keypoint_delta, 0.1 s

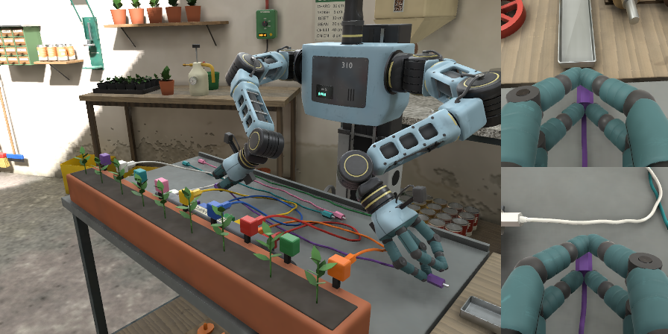R -92 412 1025, -55 64 53, 70 0 72, 0, tips 19 -1 131, 19 7 133, -19 7 130, -19 -9 131. L 309 419 602, 51 64 -58, -75 0 -66, 0, tips 19 1 130, 19 -7 132, -19 -7 131, -19 9 131. Base. Camera 478, -1 34 94, 100 3 0

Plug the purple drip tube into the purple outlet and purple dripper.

R528480528496499494495499495t500535470i500451447m500455454r500546454 L532481533495499496496499495t500465470i500549447m500548450r500453452 B500500500
